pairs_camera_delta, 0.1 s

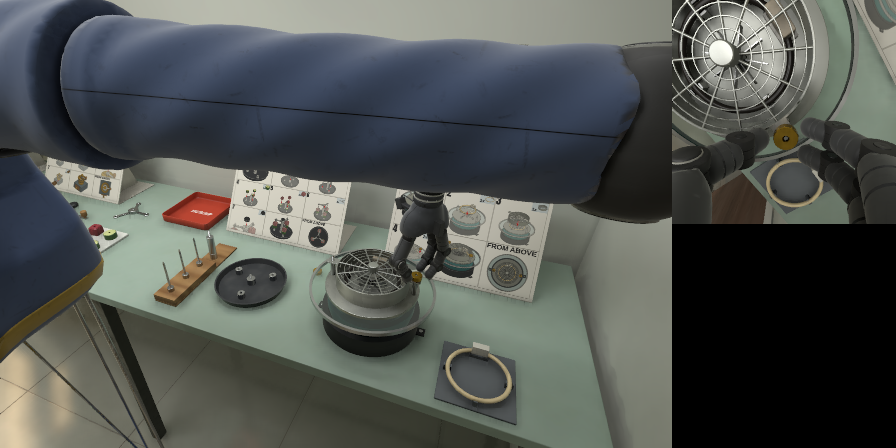R 181 106 852, -1 85 52, 86 -26 44, 30, tips 0 -26 176, 15 26 178, -15 25 178. Base. Camera 725, 0 -85 -53

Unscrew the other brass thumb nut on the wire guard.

position x=+0 y=+1 z=+0 rotation rx=+0.0 ry=-0.9 rz=-0.5 grip=-6 thumb thumb_x=+0 thumb_y=+5 thumb_z=+0 index index_x=+0 index_y=-5 index_z=+0 middle middle_x=+0 middle_y=-4 middle_z=+0 | base forward=+0 left=+0 turn_left=+0.0
